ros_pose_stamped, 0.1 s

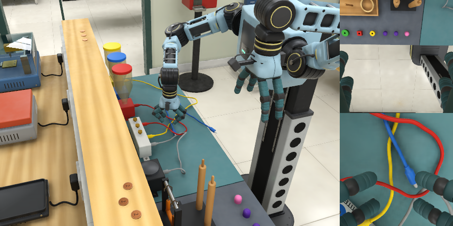R 418 -86 855, 0 0 -100, -86 51 0, 38, tips 19 -27 112, 19 27 112, -19 27 112, -19 -27 112. L 360 416 1256, 0 0 -100, 0 -100 0, 112, tips 19 66 131, 19 -66 131, -19 -66 131, -19 66 131. Base. Camera 780 987 1690, -26 -78 -57, -95 32 1
right_pose: {position: {x: 0.4184, y: -0.0861, z: 0.8547}, orientation: {x: -0.496, y: 0.868, z: 0.000, w: 0.001}}
right_gripper: {position: 0.0381}
right_thumb: {thumb_x: 0.0186, thumb_y: -0.0273, thumb_z: 0.1121}
right_index: {index_x: 0.0186, index_y: 0.0269, index_z: 0.1118}
right_middle: {middle_x: -0.0186, middle_y: 0.0272, middle_z: 0.1119}
right_ring: {ring_x: -0.0186, ring_y: -0.0274, ring_z: 0.1120}
left_pose: {position: {x: 0.3601, y: 0.4155, z: 1.2565}, orientation: {x: 1.000, y: 0.000, z: -0.001, w: 0.001}}
left_gripper: {position: 0.1117}
left_thumb: {thumb_x: 0.0186, thumb_y: 0.0661, thumb_z: 0.1311}
left_index: {index_x: 0.0186, index_y: -0.0661, index_z: 0.1310}
left_middle: {middle_x: -0.0186, middle_y: -0.0661, middle_z: 0.1310}
left_ring: {ring_x: -0.0186, ring_y: 0.0661, ring_z: 0.1310}
base: {forward: 0.0000, left: 0.0000, turn_left: 0.000}

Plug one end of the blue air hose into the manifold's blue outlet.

right_pose: {position: {x: 0.4042, y: -0.0852, z: 0.8509}, orientation: {x: -0.653, y: 0.757, z: 0.000, w: 0.000}}
right_gripper: {position: 0.0383}
right_thumb: {thumb_x: 0.0186, thumb_y: -0.0277, thumb_z: 0.1122}
right_index: {index_x: 0.0186, index_y: 0.0272, index_z: 0.1119}
right_middle: {middle_x: -0.0186, middle_y: 0.0275, middle_z: 0.1119}
right_ring: {ring_x: -0.0186, ring_y: -0.0279, ring_z: 0.1122}
left_pose: {position: {x: 0.3601, y: 0.4155, z: 1.2565}, orientation: {x: 1.000, y: 0.000, z: -0.001, w: 0.000}}
base: {forward: -0.0001, left: 0.0000, turn_left: 0.000}
